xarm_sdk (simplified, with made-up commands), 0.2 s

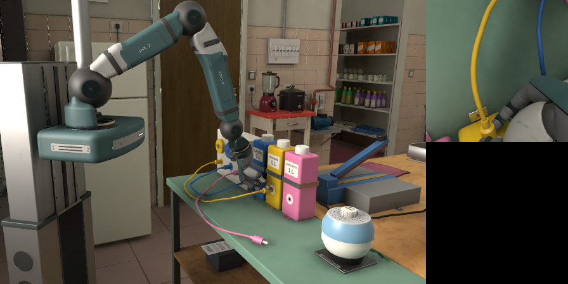R 527 259 68, 82 -8 -56, -45 52 -73, 4, tips 17 34 124, 16 60 125, 6 45 63. Base. Camera 605 -914 488, -21 95 -22, 98 22 1
arm.set_servo_cartesian([527.1, 259.3, 67.6, -127.7, 23.3, -112.4])
arm.set_gripper_position(35)
arm.move_thumb(17.1, 33.6, 124.1)
arm.move_index(15.5, 60.5, 125.0)
arm.move_middle(6.1, 44.7, 62.8)
base.move(0.0, 0.0, 0.0)

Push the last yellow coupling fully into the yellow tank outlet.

arm.set_servo_cartesian([536.8, 264.1, 70.6, -127.3, 23.6, -112.3])
arm.set_gripper_position(0)
arm.move_thumb(17.1, 58.6, 114.1)
arm.move_index(20.8, 35.9, 114.3)
arm.move_middle(6.4, 44.2, 63.1)
